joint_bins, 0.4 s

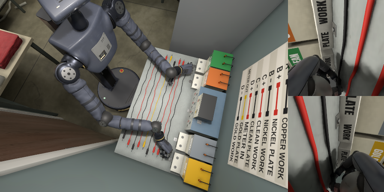R joints 42 22 -40 65 -19 -63 8, 712 -367 11, 14 -81 -57, 99 16 1, 0, tips 14 38 124, 15 59 127, 6 44 72, -10 40 64, -21 39 58. L joints 28 8 -29 83 -42 -92 10, 588 293 11, -14 80 -58, -98 -18 -1, 0, tips 15 -39 124, 15 -60 126, 6 -44 72, -10 -40 64, -21 -39 58. Torso joints 663. Base. Camera 573 -275 975, -17 20 -97, 88 48 -5

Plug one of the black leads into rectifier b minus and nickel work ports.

128 129 129 132 129 125 126 0 128 130 127 128 127 128 128 128 124 128 128 125 129 128 125 129 128 128 130 128 126 126 1 128 127 128 128 129 127 128 128 125 128 128 124 128 127 126 128 128 128 128
